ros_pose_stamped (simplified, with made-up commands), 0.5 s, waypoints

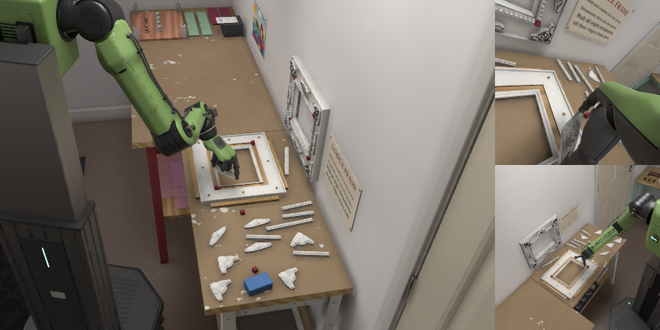R 237 -486 98, 2 0 -100, -49 -87 -1, 60, tips 15 -4 125, 15 97 126, 6 45 62, -10 43 56. Base. Camera -998 -690 1171, 76 8 -64, 13 -99 3
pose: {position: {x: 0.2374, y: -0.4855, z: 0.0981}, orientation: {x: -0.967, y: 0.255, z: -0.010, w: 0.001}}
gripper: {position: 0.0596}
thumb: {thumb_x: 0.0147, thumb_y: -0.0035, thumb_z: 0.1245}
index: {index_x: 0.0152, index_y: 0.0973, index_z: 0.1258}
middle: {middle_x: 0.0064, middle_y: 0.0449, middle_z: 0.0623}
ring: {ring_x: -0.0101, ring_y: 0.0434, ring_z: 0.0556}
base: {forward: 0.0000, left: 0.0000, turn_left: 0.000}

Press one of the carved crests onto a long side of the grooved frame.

pose: {position: {x: 0.2800, y: -0.4425, z: 0.0958}, orientation: {x: -0.908, y: 0.419, z: -0.020, w: 0.009}}
gripper: {position: 0.0444}
thumb: {thumb_x: 0.0167, thumb_y: 0.0085, thumb_z: 0.1255}
index: {index_x: 0.0149, index_y: 0.0847, index_z: 0.1275}
middle: {middle_x: 0.0064, middle_y: 0.0444, middle_z: 0.0630}
ring: {ring_x: -0.0101, ring_y: 0.0434, ring_z: 0.0555}
base: {forward: 0.0000, left: 0.0000, turn_left: 0.001}
